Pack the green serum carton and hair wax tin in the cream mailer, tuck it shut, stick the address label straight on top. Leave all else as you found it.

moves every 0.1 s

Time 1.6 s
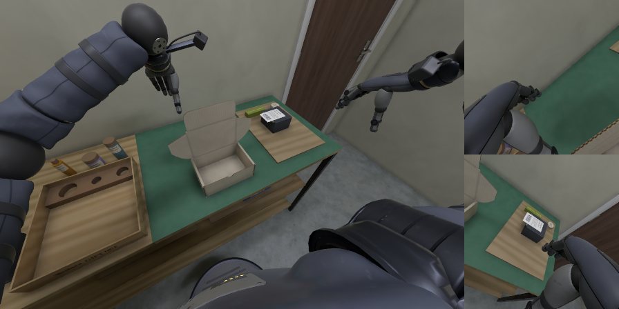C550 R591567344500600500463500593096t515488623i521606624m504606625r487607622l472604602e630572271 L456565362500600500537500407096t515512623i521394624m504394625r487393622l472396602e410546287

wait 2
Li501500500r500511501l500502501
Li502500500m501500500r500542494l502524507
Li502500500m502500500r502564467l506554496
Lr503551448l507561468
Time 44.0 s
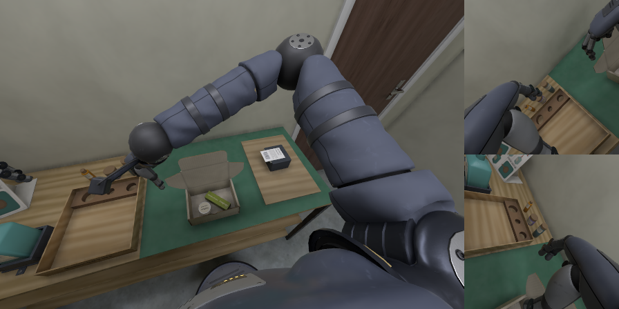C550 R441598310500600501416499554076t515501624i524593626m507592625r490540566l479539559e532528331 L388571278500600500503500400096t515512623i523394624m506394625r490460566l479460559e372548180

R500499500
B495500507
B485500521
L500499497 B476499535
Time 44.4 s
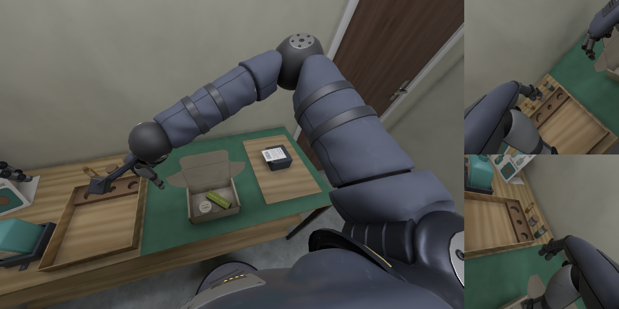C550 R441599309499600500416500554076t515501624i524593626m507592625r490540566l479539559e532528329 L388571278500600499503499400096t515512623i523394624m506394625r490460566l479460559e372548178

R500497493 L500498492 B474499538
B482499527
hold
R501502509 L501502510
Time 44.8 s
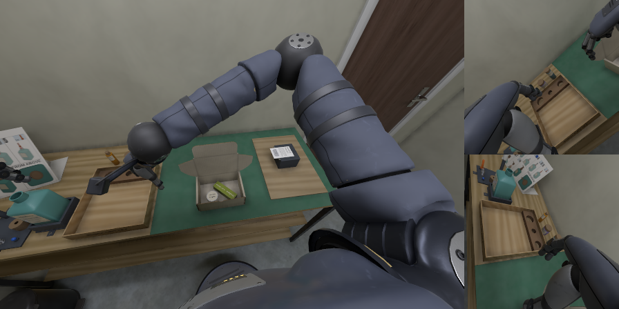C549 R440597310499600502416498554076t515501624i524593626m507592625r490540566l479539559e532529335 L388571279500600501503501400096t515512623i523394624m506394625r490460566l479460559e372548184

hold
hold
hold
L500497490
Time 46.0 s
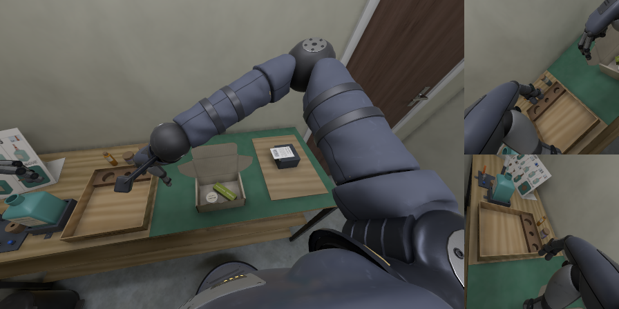C550 R446599313492600504412491546076t515501624i524593626m507592625r490540566l479539559e543532335 L391574282501600503492503400083t515502624i524402625m506405625r490460566l479460559e371549183

R535510521504487512500e563522506 L521515524504517499500t500496500i500503500
R536510521505486513500e567523500 L521516524505518499500t500485501i500507501m500505500r500500498l500500499
R536510520505486513500e566524493 L520516522506519498500t500496500i500501500m500502500r500500499l500501500
R536510518506486512500e563523487 L520516521505518498500t500502500i500501500m501500500
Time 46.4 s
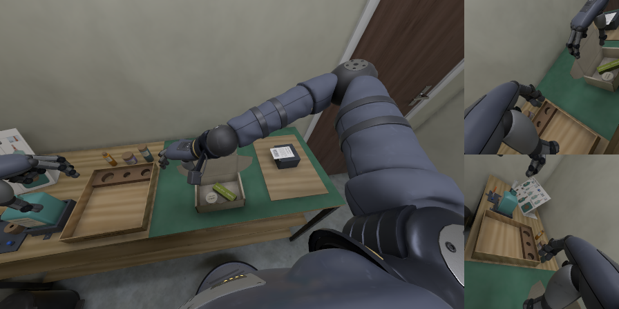C550 R460603321472596507408471527076t515501624i524593626m507592625r490540566l479539559e570541334 L400581292504599509466510407068t515492625i524408626m506409625r490460565l479461559e368551190

R537511518508486509500e555516483 L520516521505518499500r500500501l500500501
R538511521511487506500e547506481 L520516522505518499500m500499500
R539512523513487503500e539498481 L519516523505518498500e496510527
R540513523514487502500e533494481 L519517523505519498500
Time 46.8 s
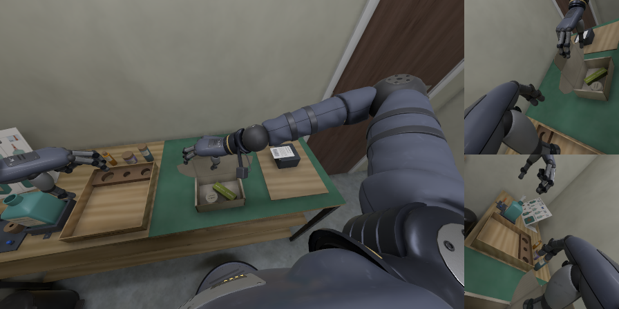C550 R478608332460590516409459499076t515501624i524593626m507592625r490540566l479539559e595544324 L410588303511598515440518422076t515499625i524408626m506407625r490460566l479461560e365558205

R540512522515488502500 L520517523506519499500
R540513522514488502500 L520517522506518499500
R540511522512487501500 L520516522505518499500
R541510523510485501500e515492487 L520516523505518498500
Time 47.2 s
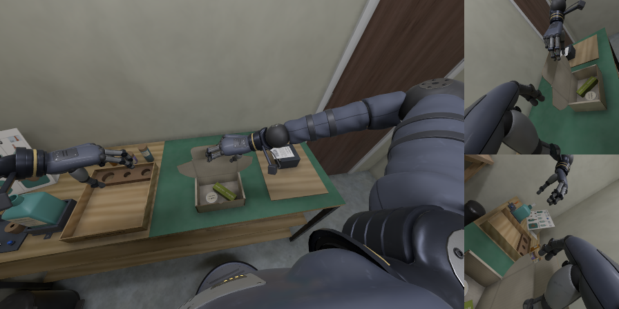C550 R493613340454585525412459477076t515501624i524593626m507592625r490540566l479539559e603542319 L418595312516597518423524441076t515499625i524408626m506407625r490460566l479461560e365564216

R541509525505483499500e510496491 L519516524505518498500
R542509526500482496500e505500496 L519517523505519499500
R541507525498481495500e500506501 L520516523505519499500
R537506523497481495500e495511506 L520516523506518499500
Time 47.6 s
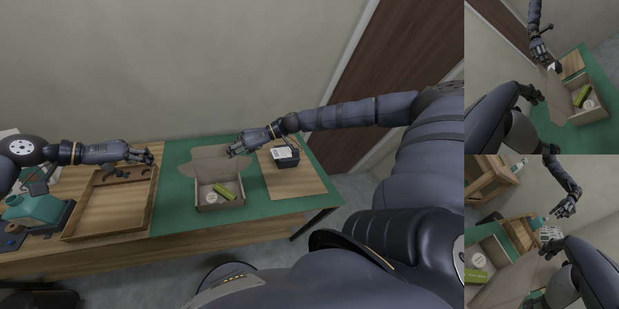C550 R511616351451585516420463453076t515501624i524593626m507592625r490540566l479539559e606543316 L426602322524595520411530466076t515499625i524408626m506407625r490460566l479461560e369572232

R526507520497483495500e487510512 L520517523505518499500
R513509517498485495500e480510517 L519516523505518499500
R499511514498487496500e476513519 L519516523505518498500
R490513510498489497500e475514518 L518517523505518498500
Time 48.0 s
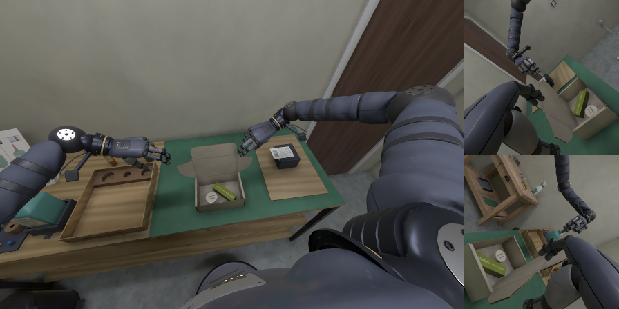C550 R518621358454589502431466437076t515501624i524593626m507592625r490540566l479539559e599548322 L435609332531593519406533494076t515499625i524408626m506407625r490460566l479461560e377579249

R491509505499494499500 L519516522505519499500
L518515521506518499500
R500499500 L515511515505517499500
L511507511504515500500
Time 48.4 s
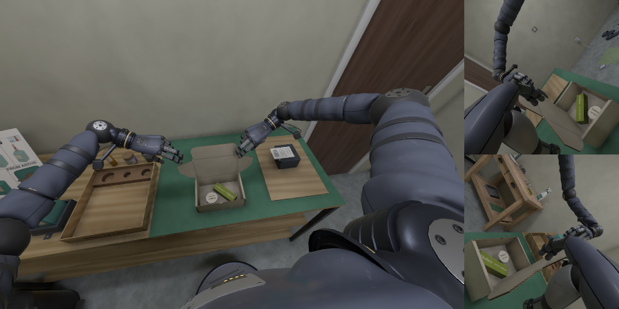C550 R516623359455589499434466433076t515501624i524593626m507592625r490540566l479539559e595551325 L443616340539591516409535521076t515499625i524408626m506407625r490460566l479461560e390582264

L511510513504512500500
L514515516503510500500
L515516516503509500500
L513513513503508500500
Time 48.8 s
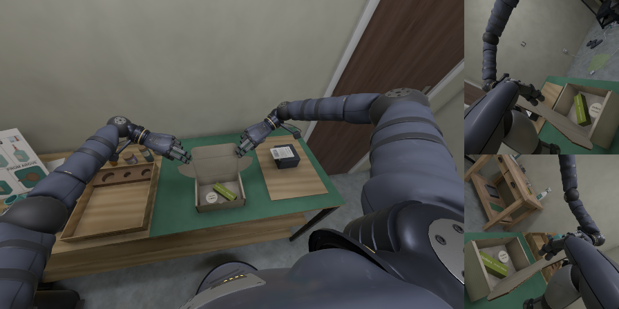C550 R516623359455589499434466433076t515501624i524593626m507592625r490540566l479539559e595551325 L449621346542590514414534538076t515499625i524408626m506407625r490460566l479461560e402581275

L508508506502505500500
L503503501500502500500
hold
hold
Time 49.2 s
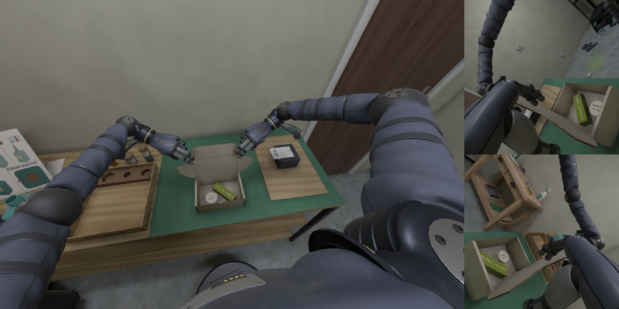C550 R516623359455589499434466433076t515501624i524593626m507592625r490540566l479539559e595551325 L451623348543589513416534542076t515499625i524408626m506407625r490460566l479461560e406581279

hold
hold
R501505499t500505500i499496500m500495500 L500505500t500496500i500504500m500505500
R501511499 L500510499
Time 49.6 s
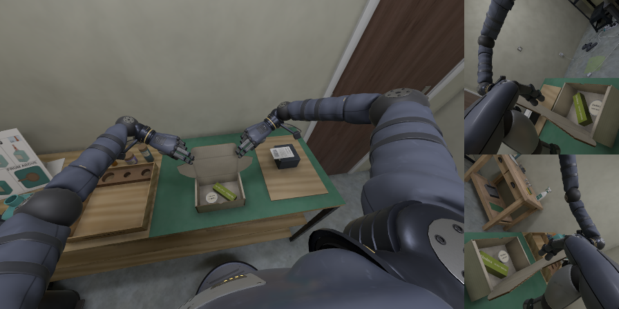C550 R516624359455589499434466433075t515502624i524592626m507592625r490540566l479539559e595551325 L450624348543590513416534542074t515498625i524408626m506408625r490460566l479461560e406581279

R500516499t500505500i500496500m500495500 L500516498t500496500m500505500
R499518499t500505500i500496500m500495500 L500519499t500496500i500503500m500505500
R500518499i500496500m500495500 L500518500t500496500i500504500m500505500
R501515500t500504500i500496500m500495500 L500514500t500496500m500505500
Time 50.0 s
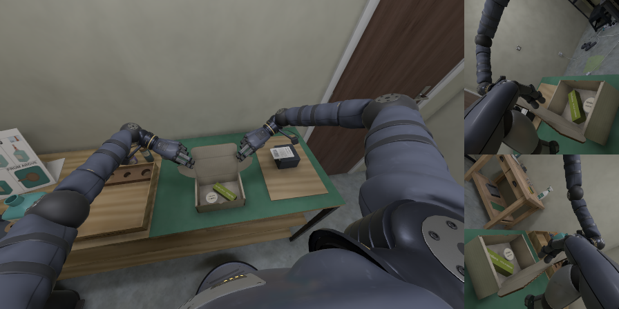C550 R516631358455589499434466433062t515508624i524586626m507584625r490540566l479539559e593555326 L451631348543589513416534542063t515493625i524413626m506415625r490460566l479461560e409584279

R501510500t500504500i500496500m500495500 L501510499t500496500i500504500m500505500
R500506499t500504500i500496500m500495500 L500507499t500496500i500504500m500505500
R500504499499502499500t500504500i500496500m500495500 L499504500499498500500t500496500i500504500m500505500e497499499
R500502499498506499500t500504500i500495500m500495500 L499501500498494500500t500496500i500505500m500505500e490501494
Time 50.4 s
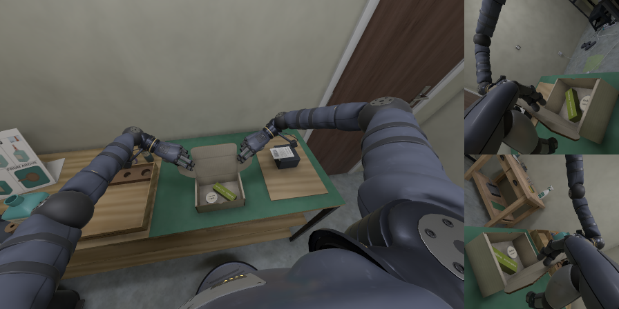C550 R516634358455589499433466434052t515513624i524581626m507578625r490540566l479539559e592556326 L451635348543590513415534541053t515488625i524418626m506421625r490460566l479461560e409585279

R501500499498510499500t500504500i500495500m500495500 L499500499498490500500t500496500i500505500m500505500
R501500497497513499500t500504500i500495500m500495500 L500501496497486500500t500496500i500505500m500505500
R501500494496516499500t500504500i500494500m500495500 L501500493496484500500t500496500i500506500m500505500
R501500491496517499500t500504500i500494500m500494500 L501500491495483500500t500496500i500506500m500505500
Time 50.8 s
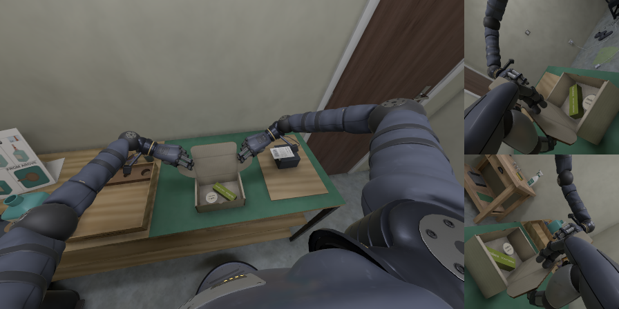C550 R517635357457590503422464449042t515517624i524575626m507573626r490540566l479539559e598556323 L451635347539590516409535523043t515484625i524424626m506427626r490460566l479461560e401588271

R501500490495518499500t500504500i500494500m500494500 L502500490495482499500t500495500i500506500m500505500
R500501489495519499500t501505500i500494500m500494500e519494486 L503500490496481498500t501495500i500506500m500506500
R499501489495519500500t502505500i500494500m499493499 L505501490496481498500t501494500i500506500m500506500e480506473
R497501488495519500500t502506500i500494500m499492499 L507501489495481498500t502494500i500506500m500507499
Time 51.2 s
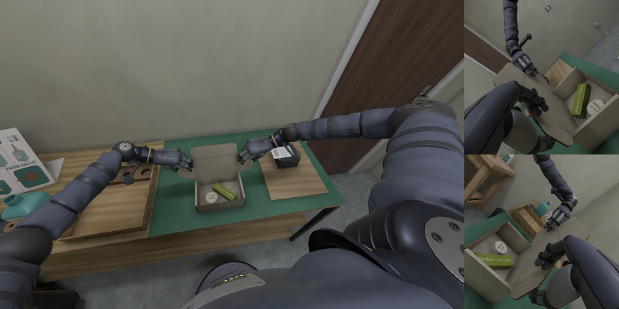C550 R517634353460591508411462475035t513518625i524567626m507569626r490540566l479539559e606553317 L452635343536591520407537495036t513482625i524432626m506431626r490460566l479461560e392592260

R495501488495519501500t502507500i500494500m499492499 L509501490495481498500t502493500i500506500m500507499
R494502488495519501500i500494500m500493499 L511502490496481497500t502492500i500506500m500508499
R491501488495519502500t503508500i500494500m500493499 L513502492496481497500t502492499i500507499m500507499
R488501489495519502500t503509500i500494500m500493499 L515502493496481497500t502491499i500507499m500506499
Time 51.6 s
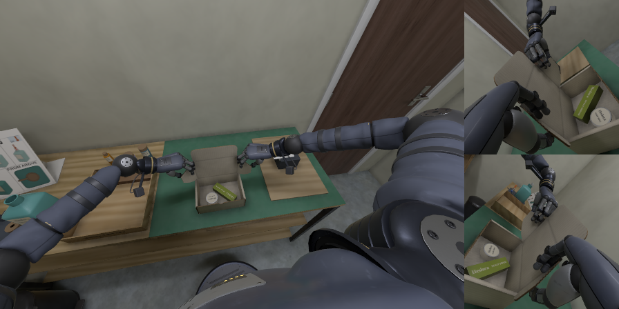C550 R514636348461591512408460504025t513521625i524560626m507563626r490540566l479539559e611556312 L456636339532592524414539467025t513479625i524440626m507438626r490460566l479461560e386593251

R487501491496518502500t502509499i500493499m500493499 L515501495496482496500t502496500i500506500m500501500
R488501493497516503500t502503499i500493499m500494499 L513501497497483496500t502497499i500504500m500499500e493492496
R491502494499513503500i500494500m500495500 L509502498500487497500i500505500e494492498
R495502495501510502500m500495500 L506502497502490498500t502494499i500501499m500502499e495496496
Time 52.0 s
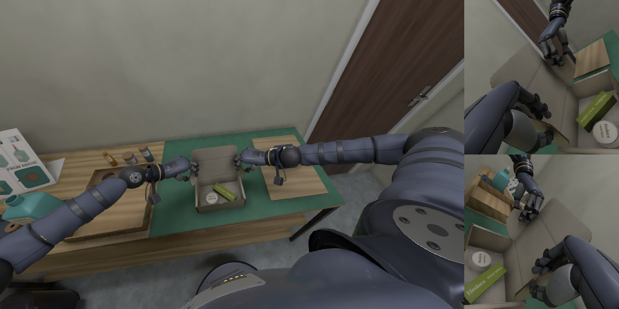C550 R509636345462591517413458527014t514525625i524552626m507555625r490540566l479539559e614565307 L461636337530591529426541447019t514477624i524446625m507439625r490460566l479461560e383590248

R497502496503509502500m500495500 L505503496503491499500t502489499i499502499m500505499r500499498l500500499
R497502495504508503500t502507499i499498499m500499499r500500499 L505503495505492499500t502485497i499503498m499506498r500500497l500500497
R499504492506505503500t502513498i499496498m499498498r500500497l500500498 L505504493507495499500t502486497i499504499m499505498l501500497
R499505491509504503500t502516497i499495498m499497497 L504504492508496499500t502488497i499504499m500505498r500500497
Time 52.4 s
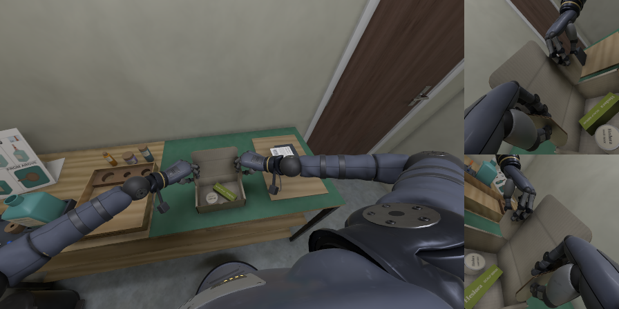C550 R509637343461588526418454534008t514528624i523549625m507554626r490540565l479539559e617576299 L463638335528588538433547442006t514468623i523450624m506444624r490460564l479461557e383593244

R500507490510504503500t502511497i499497498m499494496r500500497l501500497 L503505491510497500500t501492498r500500497l501499498
R501509488512502503500t502509498i499496499m499489495r500500497 L503507489512498502500m500506498l500500498
R501510487514500503500t502508498m499488495r500500497l501501498 L502510487514499502500r500500497l500500498
R501512486516500503500r500500497l500500498 L502513486516500502500t502492498i500503499m499507497l500500498
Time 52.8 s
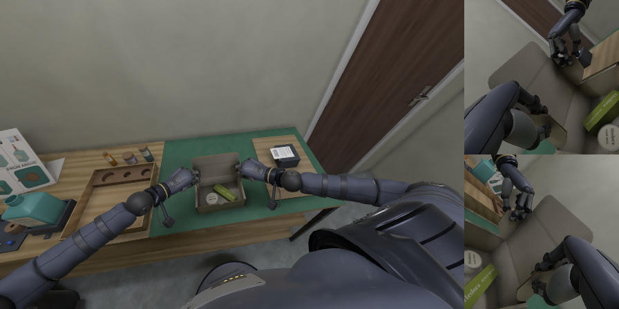C550 R509640339458580542421445527003t514532623i522545624m506554626r490540562l479539556e619590285 L464640332526581553434555449003t514466623i522451624m507444624r491460561l479460555e386603233

R502515485518500504500t502509498i499497499r500500497l500500498 L502515485518500503500r500500497l500499498
R503519485519501503500l500500498 L502517485519500504500l500499498
R504521486519501502500r500501497l500501498 L502519486519500503500m499508497r499499498l500499498
R503522488519500503500e440546416 L501520488519500503500t502492498
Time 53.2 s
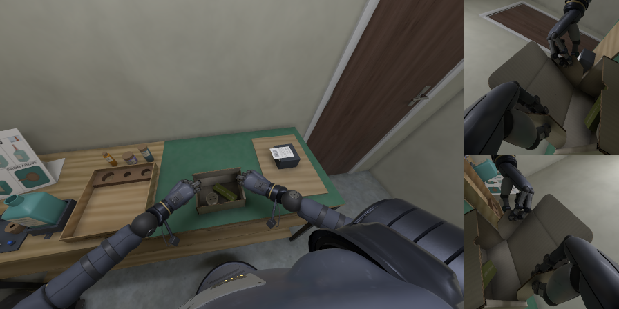C550 R509645334455564562424436511003t513531624i522545624m506554626r490540559l479540553e607613251 L465646327523564573431564466002t514465623i523452623m506444625r490460558l479459552e390611222

R502523489519500503500e434535432 L501521490519499503500l500499499
R501522491518500504500r499501499l500501499 L501521493518499503500t503491498i499502500r500499499l500499499
R500521493517500504500 L501520494517500503500
R500518495515500503500e466510487 L501517496515500502500
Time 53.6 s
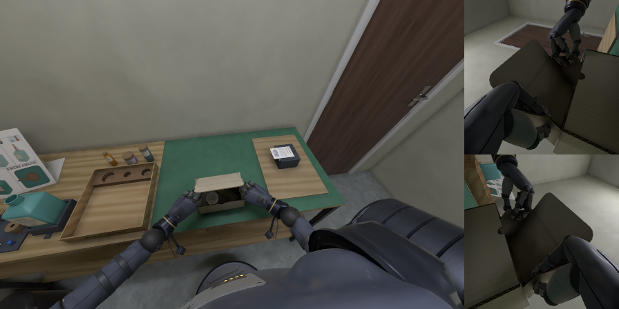C550 R511653330453544577426433493002t512532624i522545624m506554626r490541557l478541552e583624229 L465653323520543588428567484002t513466623i522453624m506444625r490459557l478458551e397617217

R499514497512500502500t505509498m499489494r500501499l500501499e481506497 L501513497511500501500i500502499m500509496r500498499
R499508498508500502500e490504501 L501508499507500501500
R499504499 L501504500
R499502500 Lt504490497i499503499m499510495
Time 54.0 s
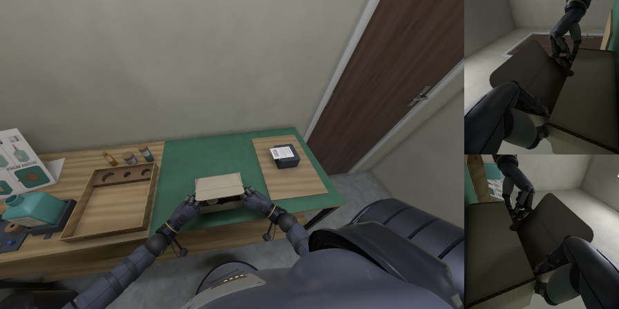C550 R511657329453532582428433485002t511533623i522544624m506554626r490542556l478542551e578625228 L465657322520532593427568492001t513465623i523453624m507444625r490457556l478458551e400619217

hold
hold
Rt504505499i500499499m500494497 L501501499t503495499i500502500m499506498
R499501499t500501500i500499500m500499500e504499502 Lt501500500i501500500m500501500
R499501498t500498500i500501500m500501500e507499503 L501501498t500501500i500499500m500499500
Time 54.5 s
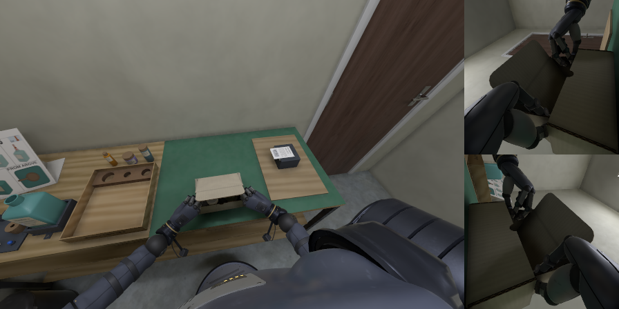C550 R511657329453533582427433485002t511532623i522544624m506555626r490542556l478542551e579625228 L466657322520532593427568492002t512466624i524452625m506444626r490457556l478458551e400620217

R500501496t501497500i501505501m500503500e508498502 L501501497t501503500i500496500m500497500
R501498489t501495500i500505501m500504499e511494495 L501499489t502503500i500496499m500495500
R503495481t503491501i501512501m500509499r500499502l500499501e514489489 L503495480i501495500
R506493478498501500500t505481501i501526502m500516499r500499504l501498503e513487484 L505491477499501500500t503502500i501494500
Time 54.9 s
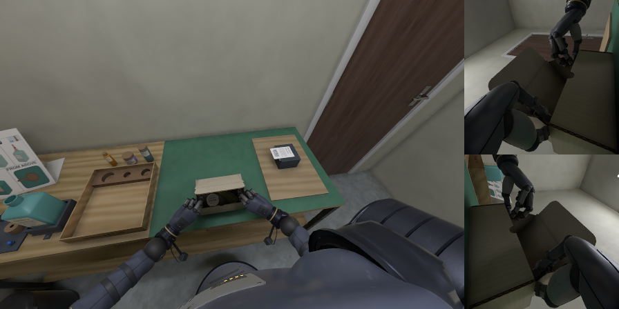C550 R512656325453533582428433485011t510529623i523550624m506560626r490542556l478542551e583622225 L466656317519533592427568491009t512469624i523451624m506440626r490457556l478458551e399619212

R509492482496503500500t507471500i501528501m500522500l501498506 L506487479497501501500i500494500m500498500r500501501l500501501
R514491490493506498500t505470499i500529500m500524500r500499507l500499504 L510479483491503502500t502499501i500492501r500501502l500500503
R518491497489510496500t501485500i500520500r500499505 L515471487486505503500t502498501i500493501r500502506l500501504
R520491501486512496500t500499501i500512500r500499504l500500502 L518465489484506504500i500494501r500501504l501503504
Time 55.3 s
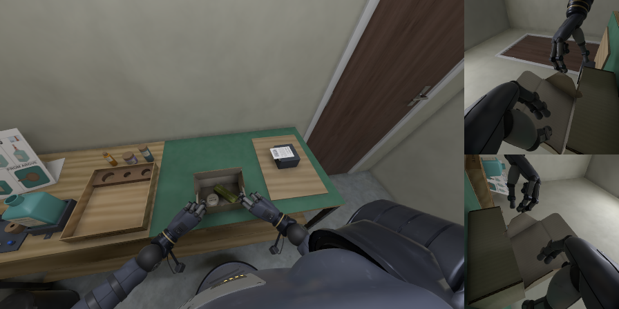C550 R518653320462543582425434499073t516498624i523584626m506587625r490540564l478540556e589616218 L471648310522544587424564487014t514469624i523442625m506438626r490458558l478459554e394615207

R521492504486512496500t500506501r500500502 L519464488483506504500i500497500r500503504l501502505
R519494509486512495500t500506500 L519464490482507505500r500502503
R516497516485512495500t499503500r500500501l501500501 L519466494482506504500r500501503
R512501527485510494500 L517470499482502503500l500500502
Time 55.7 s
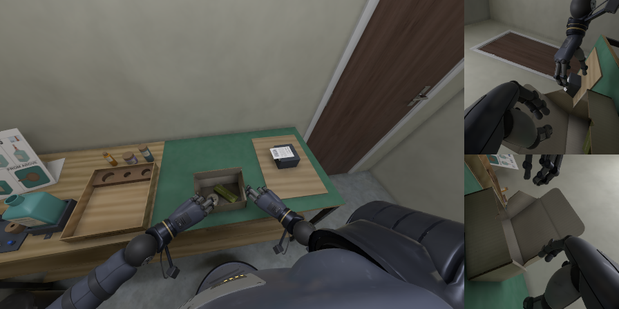C550 R527651324479563575423442526070t516504624i524589626m506589625r490540565l478540558e599610220 L479633305526566571419555478014t515468624i523439625m506438626r490461563l479461558e390611211

R510505537485507492500l500500501 L516474503481498501500r500500502
R506508545484505492500 L516476506481495500500r500499502
R503511551483504491500l500499501 L515477508481494501500
R499513554483504490500e510487593 L513478510481494501500
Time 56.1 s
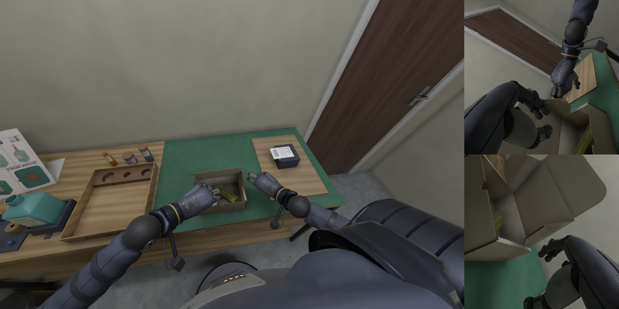C550 R529655341493580559420460544070t515504625i524589626m506589625r490540566l478540559e614605256 L485623306521583551420545460014t515468624i523439625m506438626r490460566l479461560e398618223

R494514552484503490500e492495576 L512480510481494500500
R486511542485500492500e484496564 L510483509482494500500
R482506532486496493500e483492557 L510485507482494501500
R481504522489490495500e486486550 L508489506484492502500
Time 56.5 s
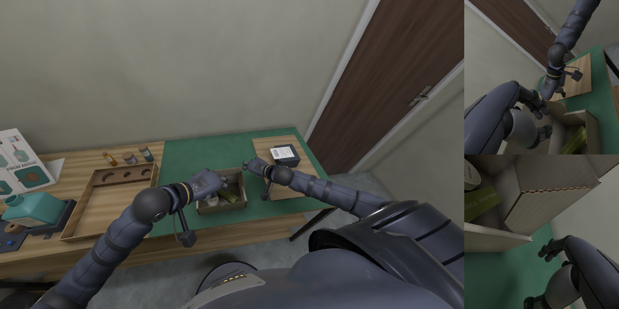C550 R526661359505591540416482551070t515504625i524589626m506589625r490540566l478539559e609603285 L490616309518594528425531442014t515468624i523439625m506438626r490460566l479461560e408619242

R480503516491485498500 L506492505487489503500
R478501511491483499500 L505495504488487503500
R475500508491483499500 L505495503488486503500e514490528
R472500505491483498500 L504496503487485504500e505481533
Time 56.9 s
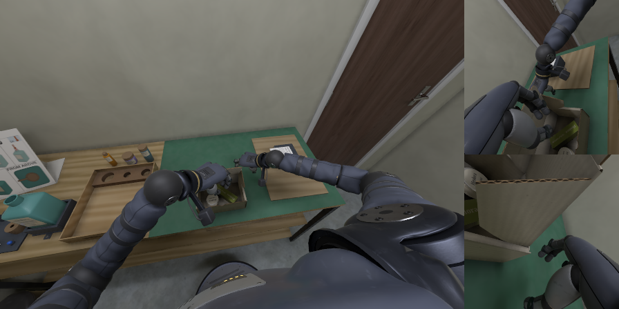C550 R515663364501596527405493529070t515504625i524589626m506589625r490540566l478539559e600595306 L493613310509599510438514423014t515468624i523439625m506438626r490460566l479461560e416614258

R470500502491483498500 L503496503488485504500e500475534
R468499500491482499500 L503496503488486503500e500473532
R468499500491482499500 L504496503487486503500e501472531
R471499500491483498500 L504497503487486504500e502471529
